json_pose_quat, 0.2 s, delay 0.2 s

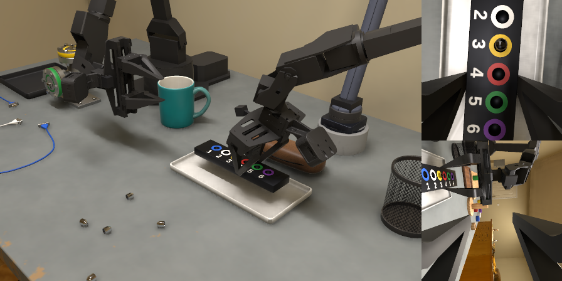R 305 -213 147, -9 100 0, 1 0 100, 40. L 254 -30 44, 0 -32 -95, -100 -2 0, 44. Camera 780 395 460, -62 -62 -48, -70 71 0
{"right": {"position": [0.305, -0.213, 0.147], "rotation": [0.032, 0.029, -0.705, -0.708], "gripper": 0.040}, "left": {"position": [0.254, -0.030, 0.044], "rotation": [0.116, 0.704, -0.691, 0.115], "gripper": 0.044}}

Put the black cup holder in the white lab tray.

{"right": {"rotation": [0.032, 0.028, -0.705, -0.708]}, "left": {"position": [0.255, -0.031, 0.041], "gripper": 0.034}}
